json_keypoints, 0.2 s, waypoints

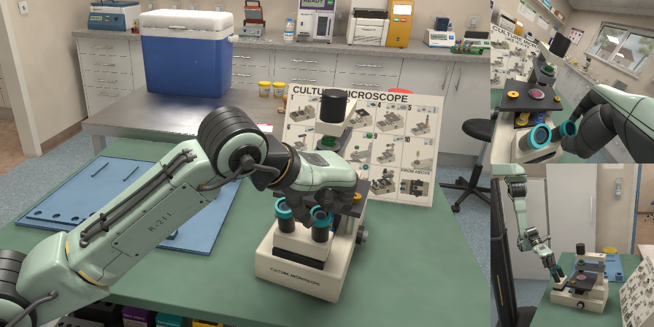R 313 -510 196, 25 -22 -94, 37 -88 30, 17, tips 19 30 149, 20 79 150, 8 54 76, -13 51 67. Camera -233 -367 561, 89 -2 -45, -1 -100 3
{"arm": {"points": [282.9, -484.3, 309.5, 305.8, -493.9, 190.6, 319.5, -526.9, 201.8], "thumb": [19.3, 30.0, 148.7], "index": [20.2, 79.1, 150.4], "middle": [8.4, 54.1, 75.6], "ring": [-13.4, 51.3, 67.0]}}

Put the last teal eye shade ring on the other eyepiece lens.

{"arm": {"points": [282.9, -484.4, 309.6, 306.0, -494.5, 190.9, 319.3, -526.5, 201.8], "thumb": [19.4, 29.9, 148.7], "index": [20.2, 79.2, 150.4], "middle": [8.4, 54.2, 75.5], "ring": [-13.3, 50.5, 67.5]}}
